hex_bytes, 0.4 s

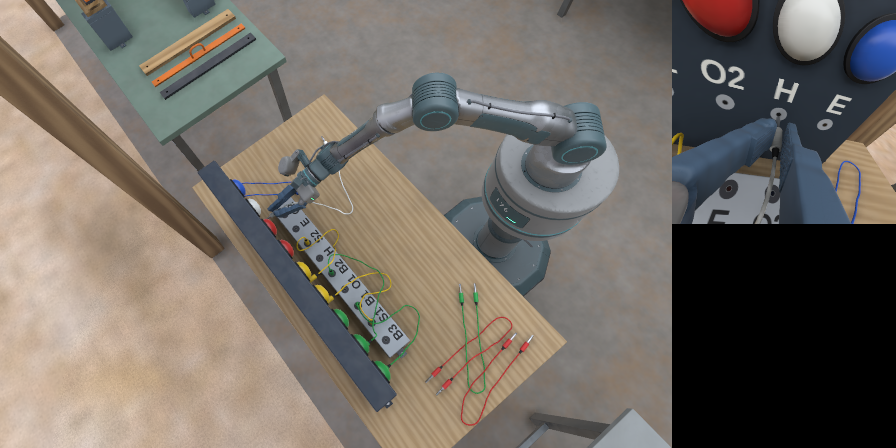R -312 1230 525, -79 38 -49, -53 -1 85, 11. Base. Camera 1382, -9 93 36, 100 9 0

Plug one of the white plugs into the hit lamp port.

8317EE8797E97F980EFF4800800800
